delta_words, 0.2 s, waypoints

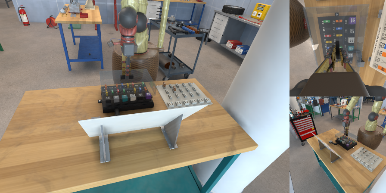R -59 440 748, -1 100 -1, 27 -1 -96, 13. Camera 606, 5 61 79, 100 -9 0

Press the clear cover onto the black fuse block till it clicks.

R right 2 down 11 near 1 close 13
